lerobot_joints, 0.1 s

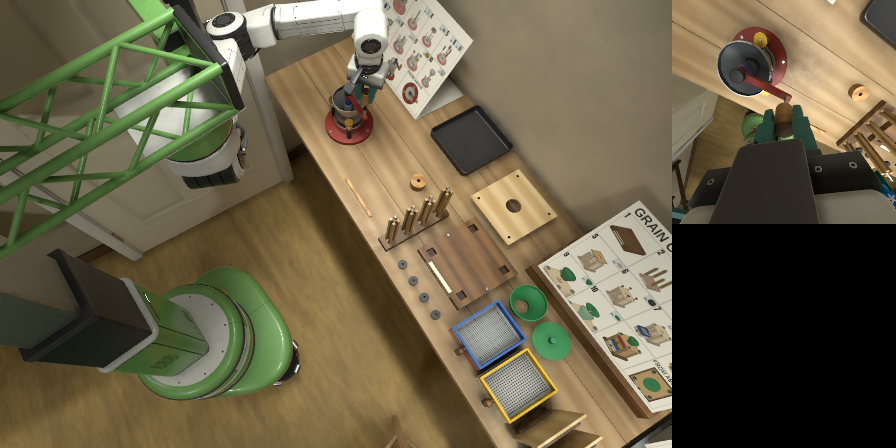R joints -61 77 84 100 -76 -99 -70, 780 87 242, 0 4 -100, 53 -85 -4, 24. Torso joints 510. Base. Camera 295 -491 1203, 19 32 -93, 80 -60 -4
{"j1.pos": -61.2, "j2.pos": 77.1, "j3.pos": 84.3, "j4.pos": 100.4, "j5.pos": -76.0, "j6.pos": -99.2, "j7.pos": -69.7, "grip.pos": 26, "t1.pos": 509.6, "forward.pos": 0.0, "left.pos": 0.0, "turn_left.pos": 0.0}

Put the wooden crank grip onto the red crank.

{"j1.pos": -61.2, "j2.pos": 76.0, "j3.pos": 85.2, "j4.pos": 100.8, "j5.pos": -74.9, "j6.pos": -98.6, "j7.pos": -70.0, "grip.pos": 0, "t1.pos": 509.5, "forward.pos": 0.1, "left.pos": -0.3, "turn_left.pos": 0.0}
